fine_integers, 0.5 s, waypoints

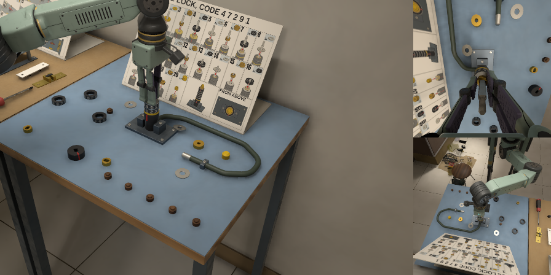R 797 -96 113, 0 0 -100, -100 -1 0, 20. Base. Camera 80 -643 679, 70 37 -61, 52 -85 8
79683,-9626,11289,-22279,22095,24,1976,0,0,0

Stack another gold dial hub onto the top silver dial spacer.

79686,-9622,11154,-22275,22101,13,4894,11,16,2
